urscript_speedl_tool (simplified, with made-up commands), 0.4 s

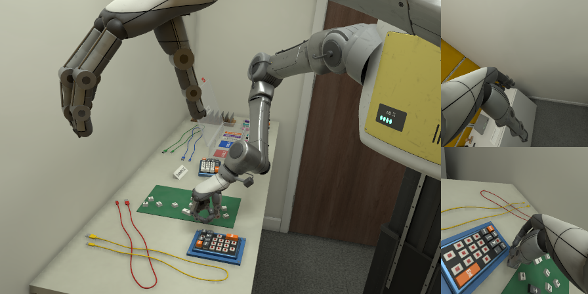R 0 641 930, 2 100 0, -98 2 -20, 1, tips 18 39 123, 18 64 124, 7 49 68, -11 46 60. L -74 119 362, 0 100 0, 87 0 49, 104, tips 9 10 133, 25 -112 135, 6 -113 135, -11 -113 131. Base. Camera 697, 3 39 92, 100 -7 0

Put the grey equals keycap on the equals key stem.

right: speedl(in_tool([0.084, 0.025, 0.014, 0.01, 0.01, 0.95]), a=5)
right: rq_move(255)
right: set_thumb([0.000, 0.000, 0.000])
right: set_index([0.000, 0.000, 0.000])
right: set_middle([0.000, 0.000, 0.000])
right: set_ring([0.000, 0.000, 0.000])
left: speedl(in_tool([0.000, -0.001, 0.001, 0.00, 0.00, 0.00]), a=5)
left: rq_move(0)
left: set_thumb([0.000, 0.000, 0.000])
left: set_index([0.000, 0.000, 0.000])
left: set_middle([0.000, 0.000, 0.000])
left: set_ring([0.000, 0.000, 0.000])
set_base([0.000, 0.000, 0.000])
